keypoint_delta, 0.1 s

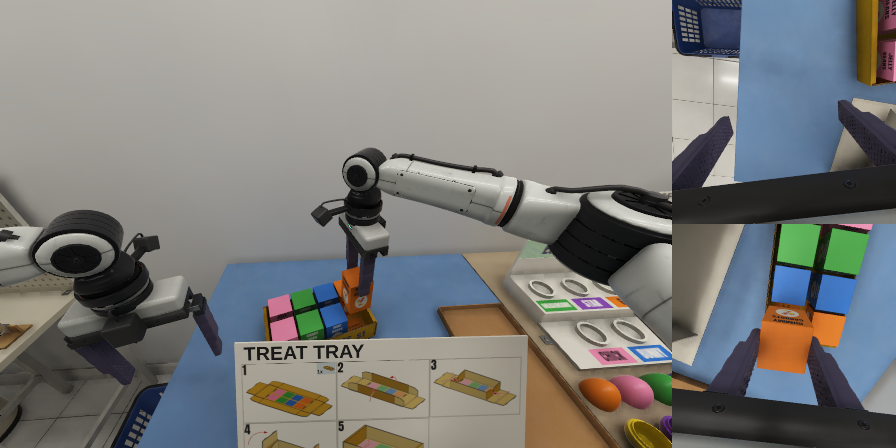R 50 384 360, 0 100 0, -35 0 94, 54. L -286 414 203, 0 100 0, 94 0 34, 128. Base. Camera 1376, 0 54 84, 100 0 0

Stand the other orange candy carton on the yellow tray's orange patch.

R502504502499500505503500495 L500500500 B500500500
